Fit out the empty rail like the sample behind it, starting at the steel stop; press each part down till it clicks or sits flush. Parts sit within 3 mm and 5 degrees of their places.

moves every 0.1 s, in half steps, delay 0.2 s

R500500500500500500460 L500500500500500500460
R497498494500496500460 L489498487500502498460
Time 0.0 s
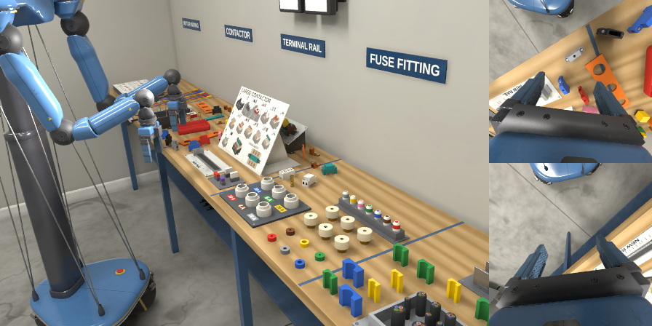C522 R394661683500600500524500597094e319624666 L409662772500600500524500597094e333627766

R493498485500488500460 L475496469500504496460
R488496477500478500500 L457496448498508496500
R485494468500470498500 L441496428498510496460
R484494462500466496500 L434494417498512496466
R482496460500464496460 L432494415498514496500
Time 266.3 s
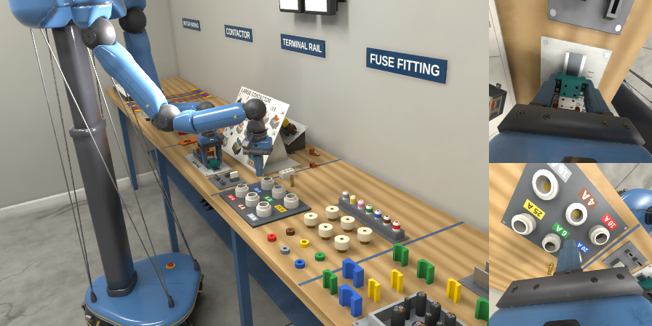C522 R496664625500600500403500524000e420613648 L449685708500600500409500458053e389628760

hold
R490502517500492500538 L500500500500500500510
R478504536500484500500
R468508555500474500500
R463510571500468500500
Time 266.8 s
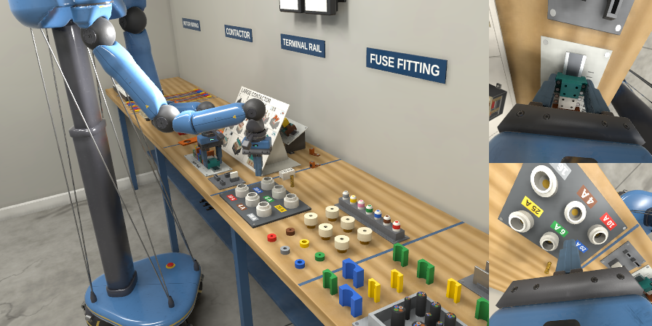C522 R494665629499600500402500518000e418615650 L449685708500600500409500458053e388628760

R458510576500466500500
R456510576500466500500 L500496500
R456510576502466500500 L500478500
R456510576502464500500 L500456498
R459510574500464500500 L502432502
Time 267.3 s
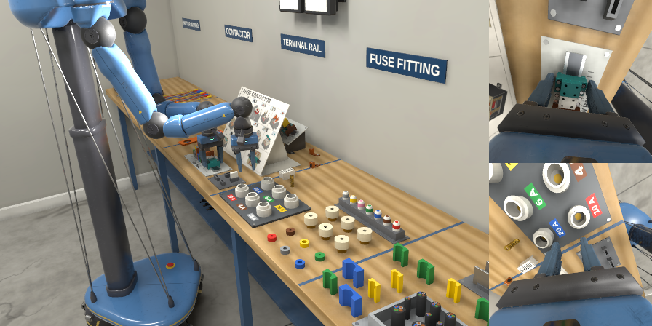C522 R482668652500600500402500482038e404623658 L449681708500600500409500458063e389628760

R461510571500468500500 L501418512500498500465
R468508557502474500500 L498432544498494500500
R476506540502482500500 L496458578498492498500
R488502521500490500500 L495480596500490498500
R497500508 L494494602500488500500
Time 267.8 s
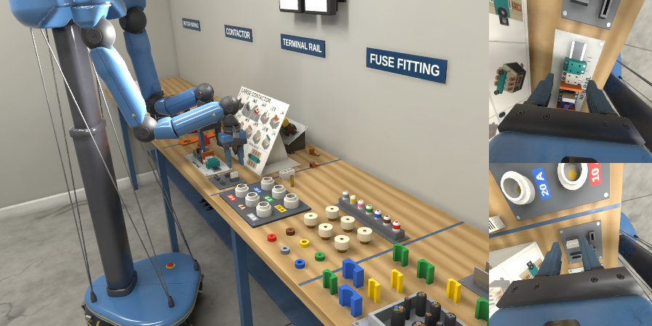C522 R473670666500600500409500459038e394626663 L449666717501600499411500455063e386629763

L494500604502490500500
L496500604502490500500
L498502602502490500500
L498502604502490498500
L500502604502490498500
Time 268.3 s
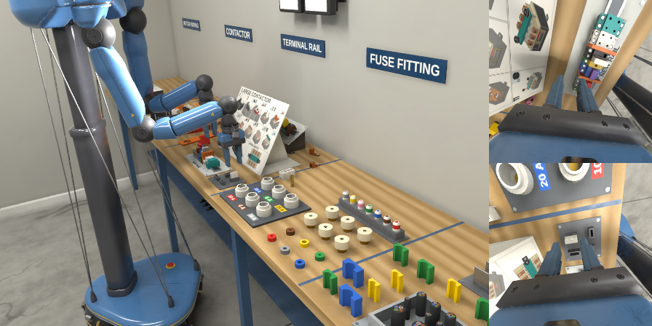C522 R473670667500600500409500458038e394626664 L447665748501600499416501445028e375630771

L502502605502492500500
L502502605504492502500
L504504605504492502500
L508504603502494500500
L510504603502494500500
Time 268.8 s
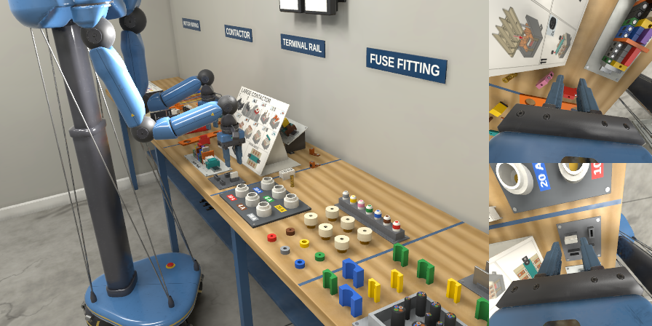C522 R473670667500600500409500458038e394626664 L448665774501600500420500439028e371630770

L510504603502494500500
L512506604502496502500
L516506604502496502500
L518506604
L520506602502498500500
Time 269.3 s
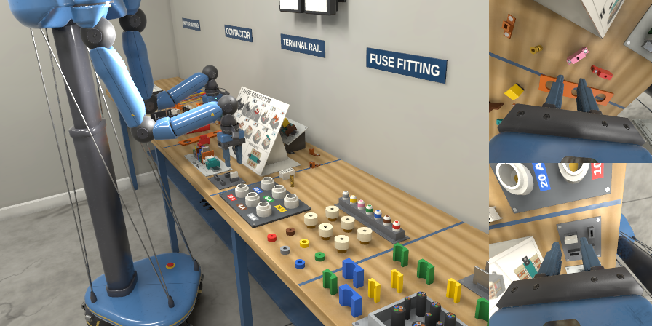C522 R473670667500600500409500458038e394626664 L451666805500600500424500435028e381630772

L522506601
L526506601502498500500
L528506601
L528506601
L528506601
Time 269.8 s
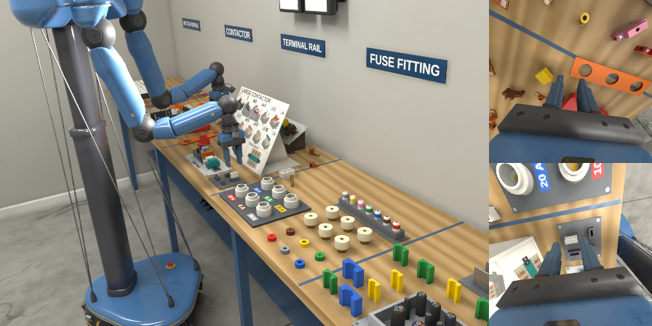C522 R473670667500600500409500458038e394626664 L457668830500600500425500434028e395627784

L530506599
L533506598
L533504596
L531504591
L525502575
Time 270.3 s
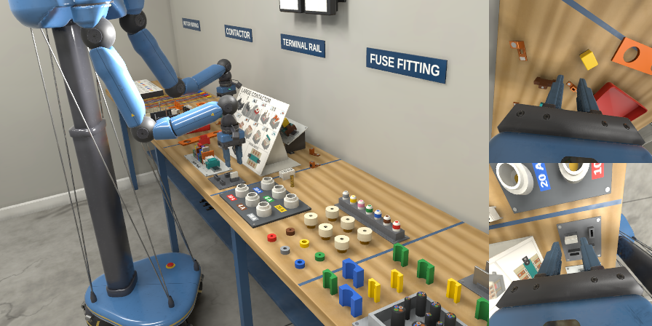C522 R473670667500600500409500458038e394626664 L466670858500600500425499434028e409618802

L517500552
L507500527
hold
hold
hold
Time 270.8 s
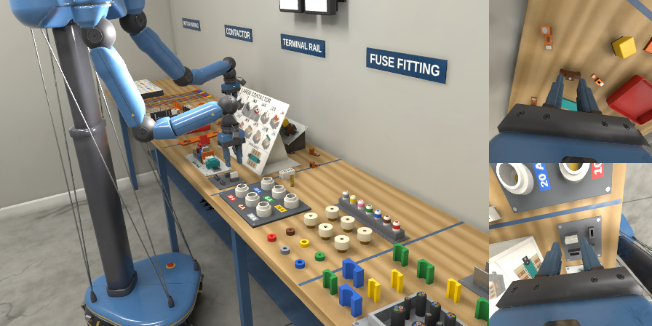C522 R473670667500600500409500458038e394626664 L469670870500600500425500434028e415610811

hold
L502500500
hold
hold
hold
R500514500 L500516500
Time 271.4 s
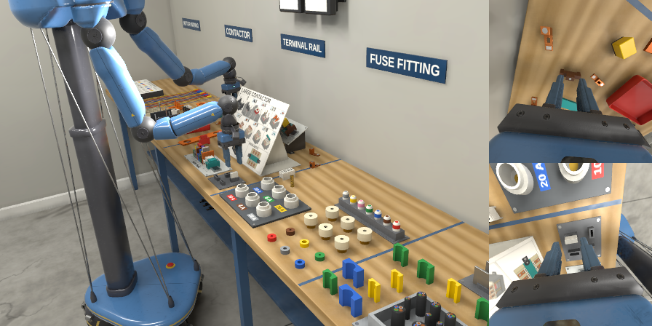C522 R473670667500600500409500458038e394626664 L470670870500600500425500434028e415610811

R500532500 L500532500498502500500
R500540500502500502500 L500540498
R500538500 L500540500
R500534498 L500536500
R498528498 L500526500
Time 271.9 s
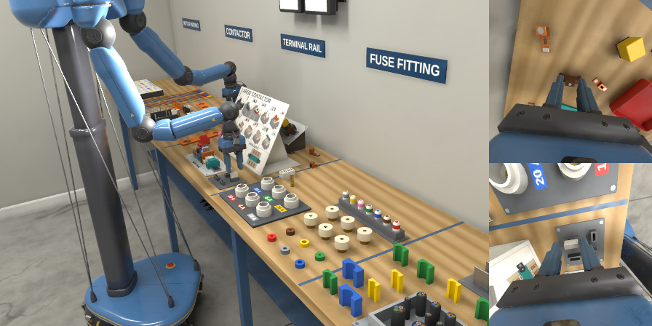C522 R473679667499600501409500458038e394626663 L470680870500600499424499435028e416609812

R498514500 L500514500
hold
R500500500
R500500500500500500462 L500500500500500498472
hold
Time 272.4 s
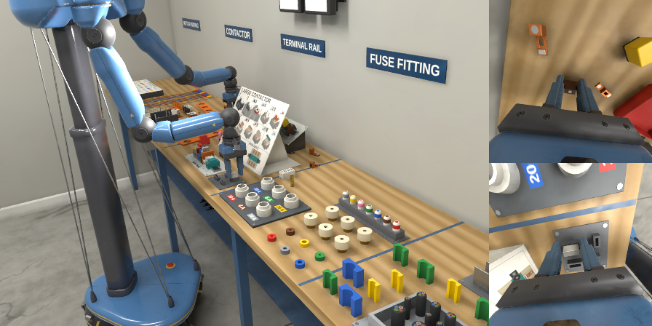C522 R473682667499600501409500458038e393627663 L470682870500600499424500435028e416609812

L500498500500500500500
hold
hold
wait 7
R500496500 L498496500
R500476500 L498478500
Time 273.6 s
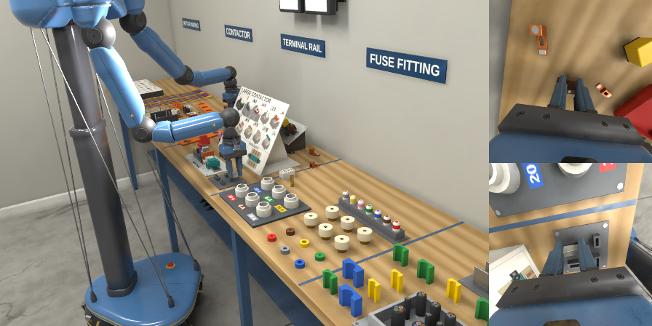C522 R473682667499600501409500458029e393627663 L470682870500600499424500435019e416609812

R498454500 L498456498
R495428506 L498428496
R490414517500500498500 L495414487
R475432546500500496500 L488428459500504502500
R459460574500500496500 L479450428500506502500
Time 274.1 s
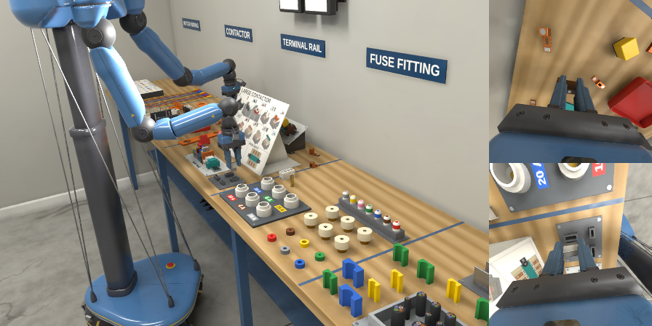C522 R472667669501600501409501458029e394626664 L469668868501600500424500435019e414611810

R451478588500500496500 L471476409500506500500
R449488591502500496500 L469492403498506500500
R447494593504500496500 L470498399500506500500
R449494593 L472500399502508498500
R449494593504500500500 L472502399502508496500
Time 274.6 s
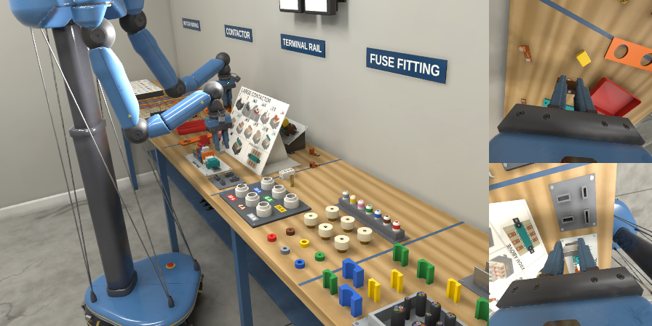C522 R458660695505600501409506459029e385628667 L462660842501600501420502440019e404622793

R449498591504500500500 L472500401503506494500
R451510588 L472498401501506494500
R456524578502500504500 L470498401500508496500
R471538545497500510500 L470500401500508496500
R488544515495500510500 L472500401498508498500
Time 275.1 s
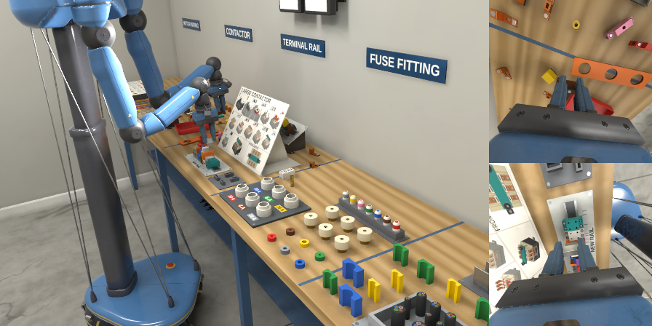C522 R445663717504600502409504459029e381629671 L454660814506600504416507446019e387629776

R498528502497500506500 L474500401498506500500
L472500399498506500500
R500500500 L472500399496508498500
L470498401496508500500
L469498403496506500500
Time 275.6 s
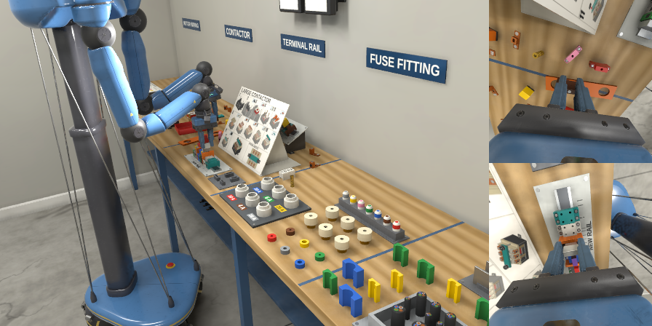C522 R444668718500600500409500459029e382628672 L447660789508600503413508452019e370629768

L473500407496506500500
L479500424496506502500
L485500446496504502500
L493502471
hold
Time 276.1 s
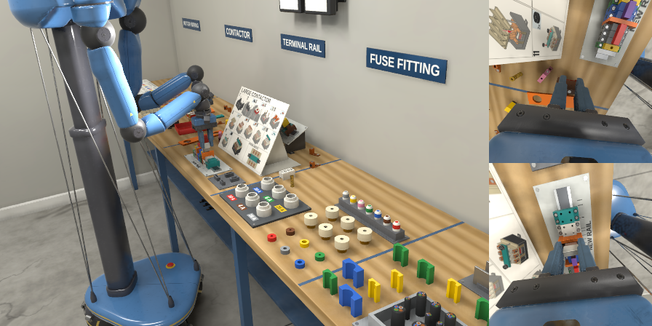C522 R444668718500600500409500459029e382628672 L440659766508600500410507456019e360628771

hold
hold
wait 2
L502500498
hold
hold
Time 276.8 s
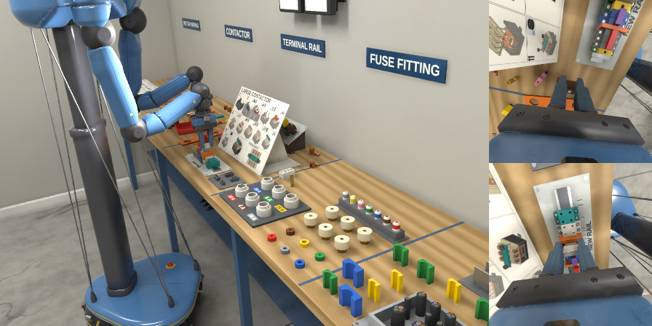C522 R444668718500600500409500459029e382628672 L440659766508600499410507456019e360628771

hold
R498502500
R498506502
R498510504502498500500
R500510504
R500510502
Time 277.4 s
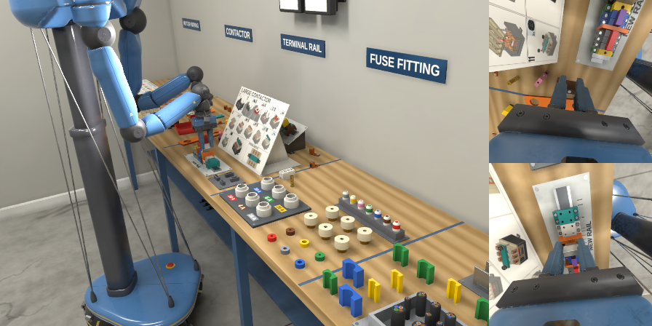C522 R444669719500600501409500458029e382628671 L440659766508600499410507456019e361628771

R500510500
R500510500
R500510500
R498510500
R498510500
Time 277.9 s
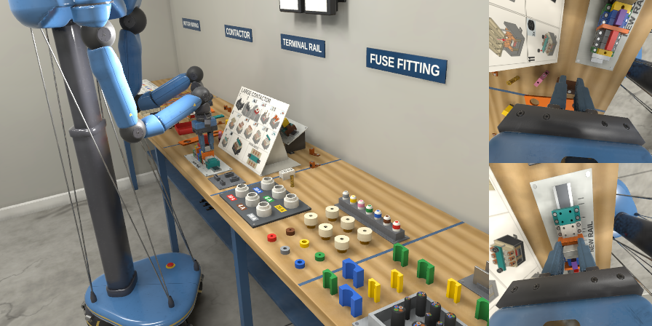C522 R444672719500600501409500458029e381629671 L440659766508600499410507456019e361628771

R500510500
R500510500
R500512500
R500500500
hold
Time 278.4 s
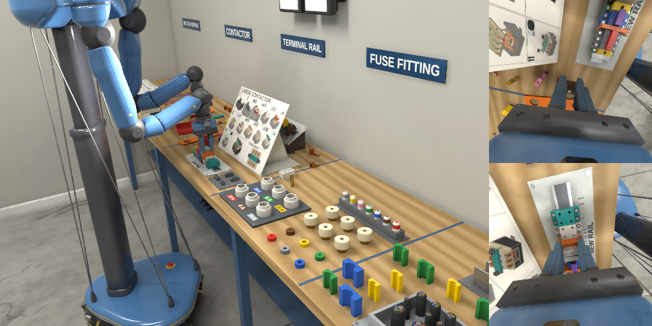C522 R444674719500600501409500458029e381628671 L440659766508600499410507456019e360628771

hold
hold
hold
hold
R502500500500500502510
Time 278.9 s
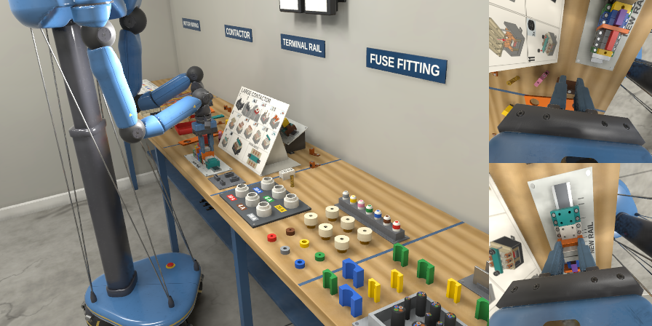C522 R444674719500600501409500458029e381629671 L440659766508600499410507456019e361628771

hold
hold
hold
hold
hold
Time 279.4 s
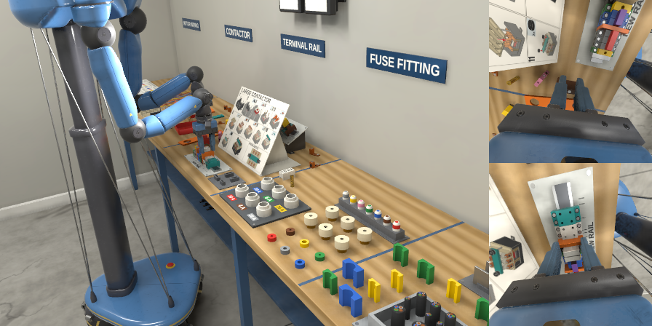C522 R444674719499600501409499458039e382628671 L440659766508600499410507456019e361628771

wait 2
R500496500
R500478498500500498500
R495462491502500498500
R470456479504500496500
R447456467505500492500 L501498494
R432466457505500492500 L503498474500500498500
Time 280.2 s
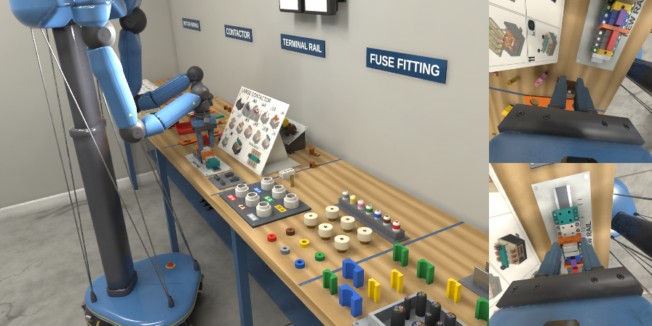C522 R441667717501600503409502458039e379629669 L440660766508600499410506456019e361628771

R422476452503500494500 L509498451498500498500
R420482454502500496500 L515496425496502498500
R422482454 L519496405494502497500
R424482454 L522496398
R428484457 L522496398496500502500
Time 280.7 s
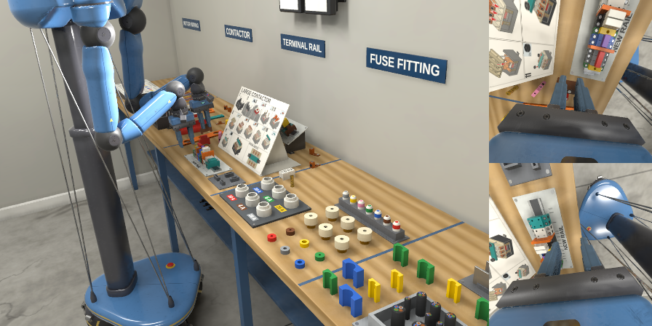C522 R419659703506600506410508458039e359629654 L444659747510599497410507457019e366629773

R443488466 L522496398496500502500
R462492478 L520496397496502502500
R481496490 L520494397496502502500
L522496400
L522500402498500504500
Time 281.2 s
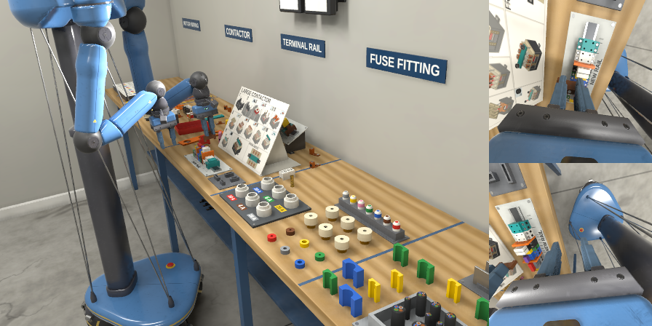C522 R407656696506600506410508458039e348625643 L449658721508600495410505458019e383629766

L519510405499500506500
R500500500 L513536429505500509500
L506558458507500509500
L502558482505500507500
L500546498504500504500
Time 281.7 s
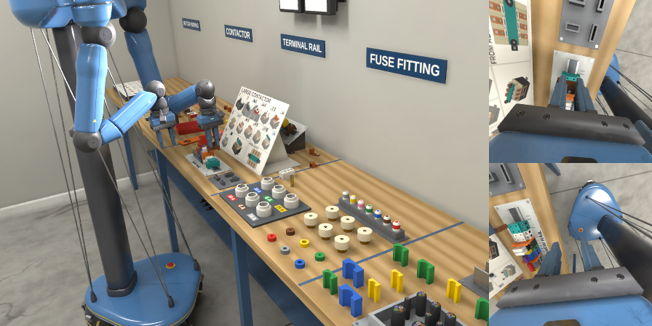C522 R407656696506600506410508458039e348625643 L453667699501600499409501458019e395626753

L500524502
hold
L500500500
hold
hold
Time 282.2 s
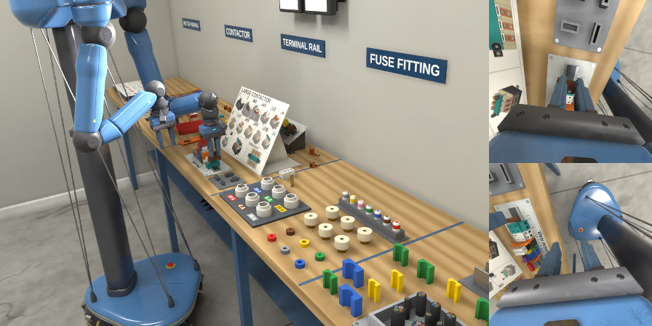C522 R407656696506600506410508458039e348625643 L453672699500600500409500458019e395626753

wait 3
L500502502
L498516504500502500500
L495530508
L495532510
L497530508498500500500
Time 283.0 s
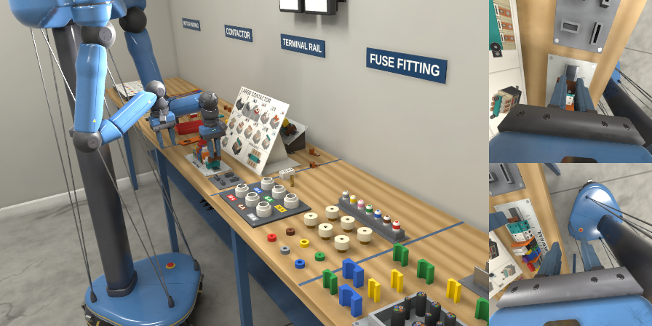C522 R407656696506600506410508458039e348625643 L453675700500600500409500458019e394627754

L500524504
L500520500
L500518500
L500518498
L502524498
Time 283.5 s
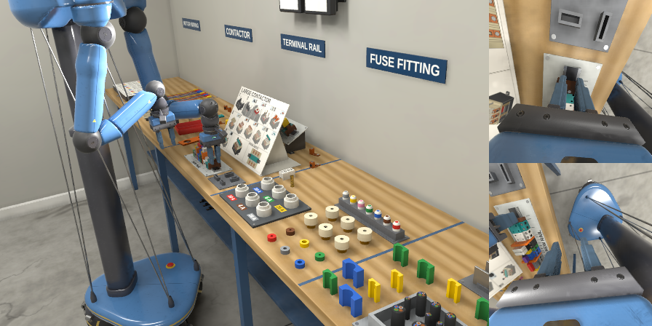C522 R407656696506600506410508458039e348625643 L452681701500600500409500458019e393627755

L502528500
L502516500
L502504500
L502502498
hold
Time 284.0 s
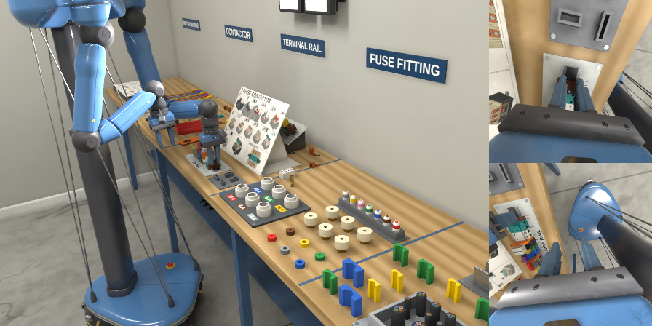C522 R407657696506600505410508458039e348625643 L452681701500600500409500458019e393627755

L502500498
hold
L502502498500500500510
hold
hold
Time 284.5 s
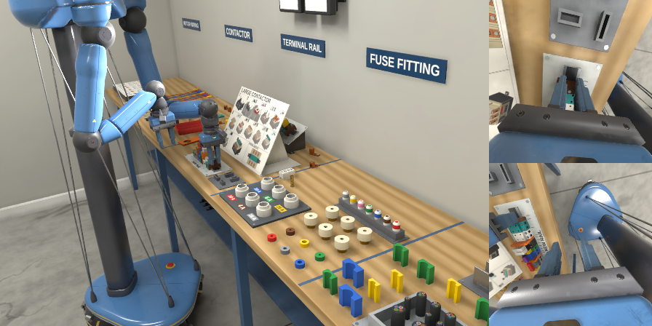C522 R407656696506600506410508458039e348625643 L452681701500600500409500458019e393627755

hold
L500498498
L500478498
L500454500
L499432512498500498500
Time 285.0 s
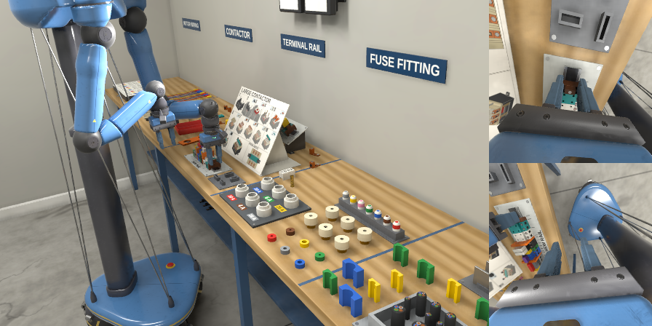C522 R407656696506600506410508458039e348625643 L452679701500600500409500458029e393627755

L497422530498498498511
L492436558496496496500
L490456583493494491500
L492466598493492487500
L494470600495492487500
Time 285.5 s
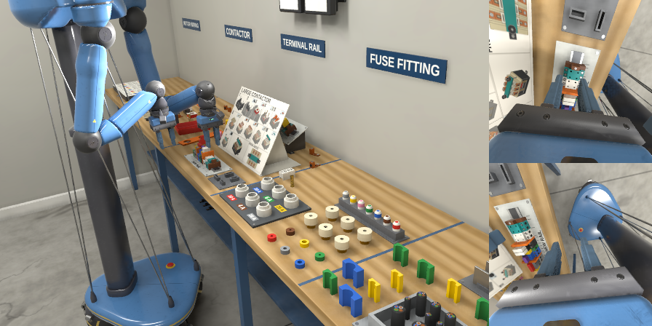C522 R407656696506600506410508458039e348625643 L451661716506600495411503455040e388629762

L498472598495492487500
R500500498 L503470597497492486500
L509468597500492484500
L512466600502492484500
L516466600504492484500
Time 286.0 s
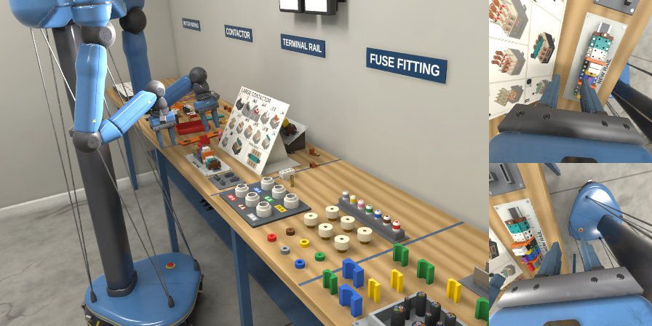C522 R407656696506600506410508458039e348625643 L452652743520598492415513448040e373630771

L520466600506492484500
L526468599507492487500
L530468599509492489500
L537470598511492493500
L541476596512494497500
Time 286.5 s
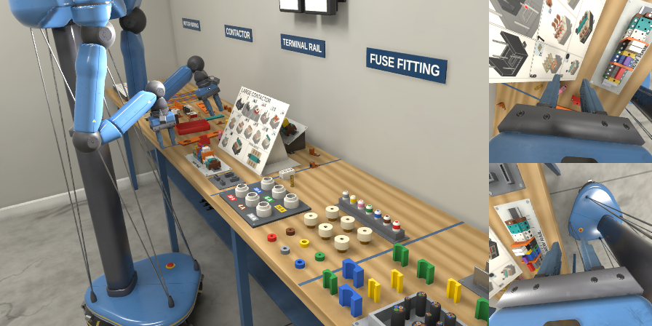C522 R407656696506600506410508458039e348625643 L458643770533595499422526443040e370629770

L547482595512498499500
L553488594512500501500
L560496588510502503500
L564506583507504507500
L569520575507508513500
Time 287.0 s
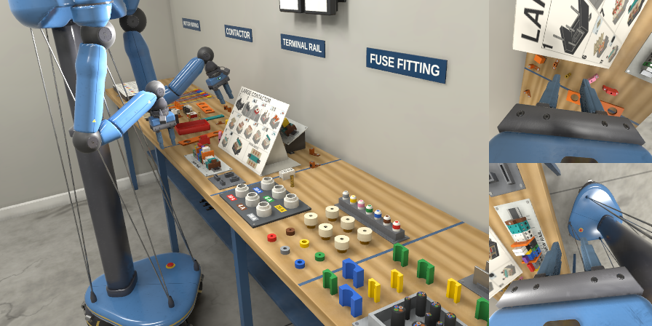C522 R407656696506600506410508458039e348625643 L472639795532595507421530446040e388629773

L572534565504512517500
L571546553500514520500
L566554543498516524500
L559558534495518528500
L554560525493520527500
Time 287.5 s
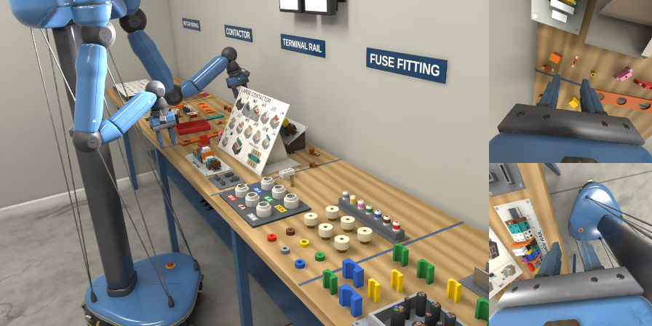C522 R407656696506600506410508458039e348625643 L491651810513599504411514457040e410622782

L556566520496522520500
L557570516499522512500
L545560510500518504500
L531544507500514500500
L516524504
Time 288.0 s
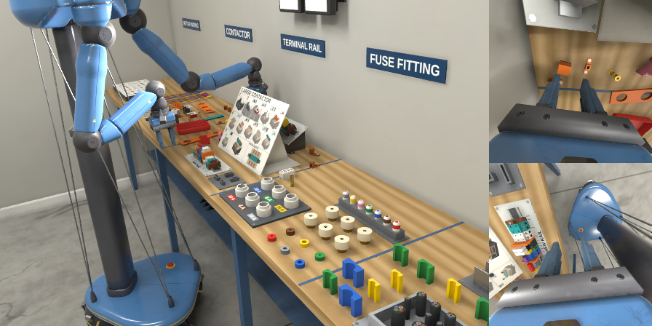C522 R408656696506600506410508458039e348625643 L505668815500600500403500474040e429611788

hold
hold
hold
hold
hold
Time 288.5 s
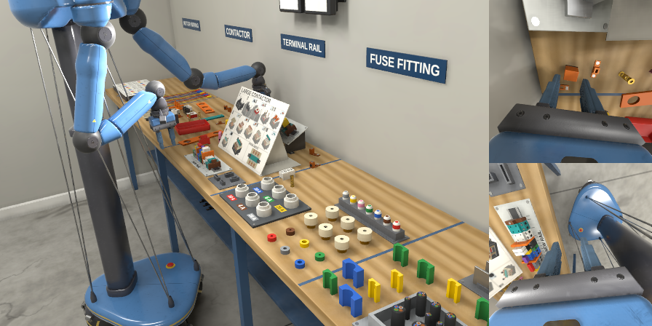C522 R407656696506600506410508458039e348625643 L506670815500600500403500476040e430610789

hold
L500518500
L498536500
L498542500
L498540502500502500500
L500534502
L500528500
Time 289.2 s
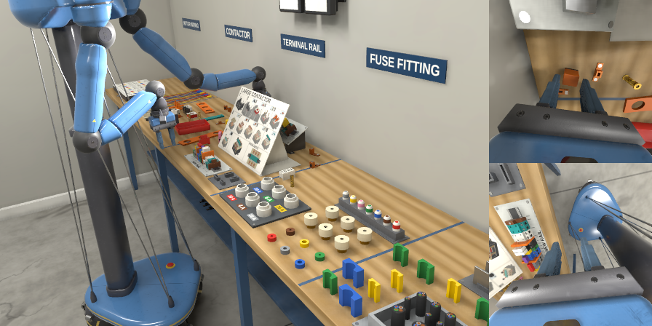C522 R407656696506600506410508458039e348625643 L506678815500600500403500476040e431609789

L500516500
hold
hold
L498498500500500500460
hold
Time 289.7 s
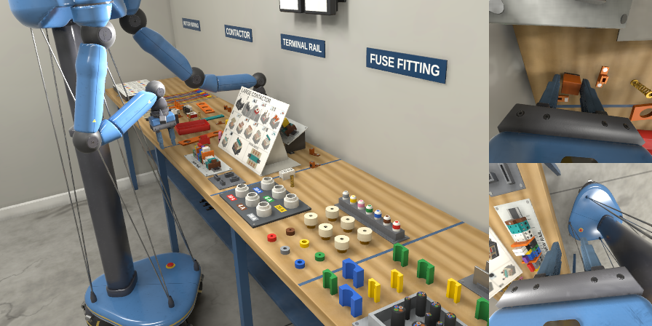C522 R407656696506600506410508458039e348625643 L506683815500600500403500477040e432609789

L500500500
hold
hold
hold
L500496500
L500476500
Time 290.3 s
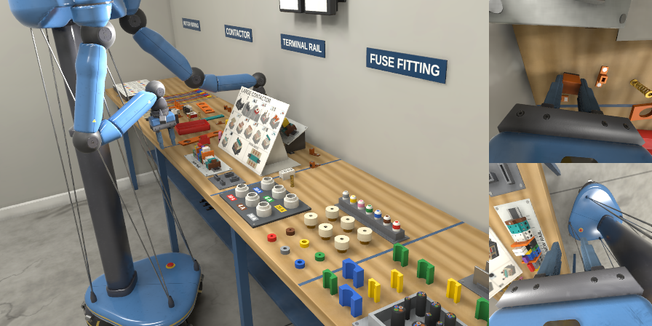C522 R407656696506600506410508458039e348625643 L506683815500600500403500477031e432609789

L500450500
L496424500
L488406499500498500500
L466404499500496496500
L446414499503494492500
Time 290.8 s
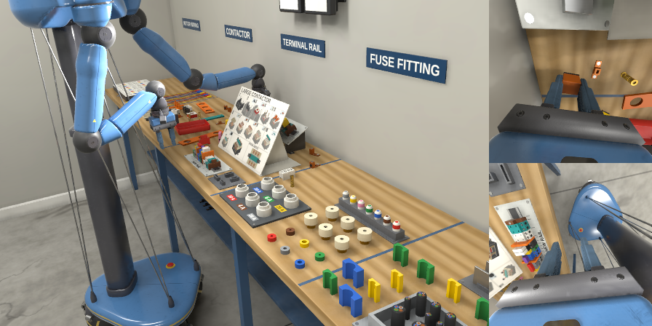C522 R407656696506600506410508458039e348625643 L505667815501600500403501476031e429611788

L432430493506492484500
L427438489509492475500
L422446476509492473500
L419452462507492475500
L421460446504494480500
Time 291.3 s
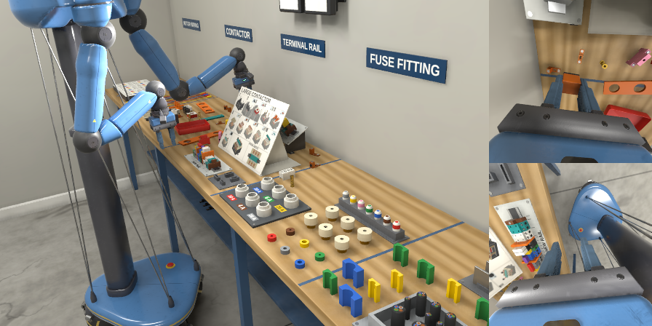C522 R407656696506600506410507458039e348625643 L484645811521597508408523469031e408623782

L424468434502494484500
L433480421497496488500
L440490412493498491500
L447498404490498495500
L454506399488500497500
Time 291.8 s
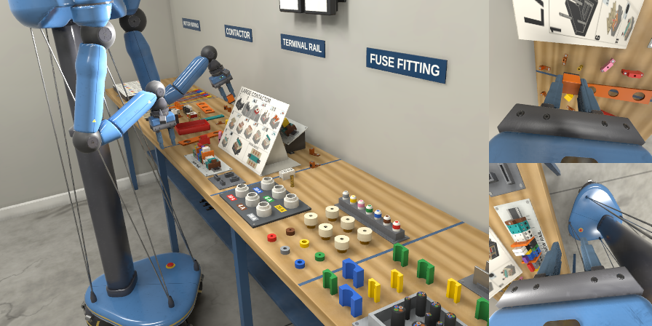C522 R407656696506600506410508458039e348625643 L467639793533594508412534466031e384629772

L460514396488500499500
L464518394486500501500
L468520392485502505500
L472524393485502509500
L476528393487500511500
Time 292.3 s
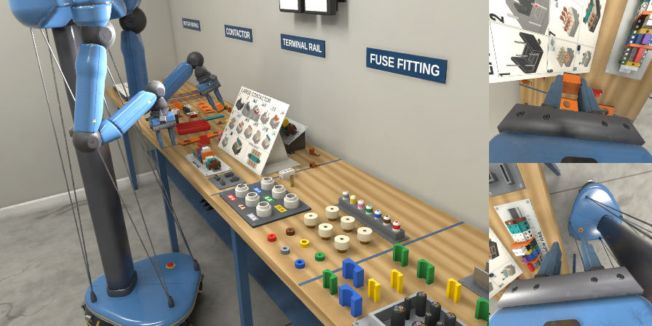C522 R407656696506600506410508458039e348625643 L455643761533594497412529462031e369629771

L478530391489500513500
L480532392490500515500
L480532392492500517500
L482534394496498516500
L486536396500498516500
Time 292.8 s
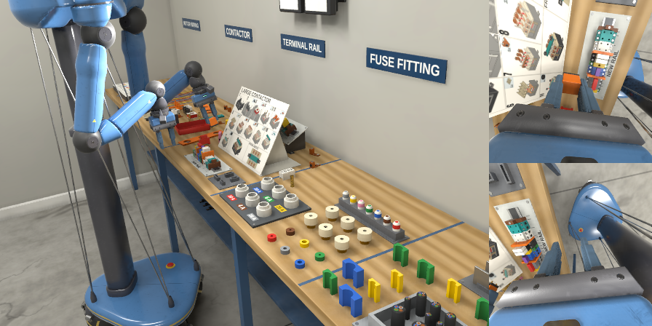C522 R407656696506600505410508458039e348625643 L450651732520597490410514459031e373630772

L487548408506498521500
L487560426510498523500
L492562457510498519500
L495554485509500515500
L496534500505500509500
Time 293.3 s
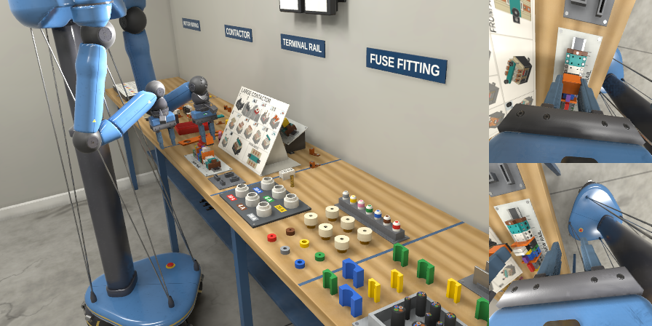C522 R407656696506600506410508458039e348625643 L447664714504600497409502458031e385629763

hold
hold
hold
hold
hold
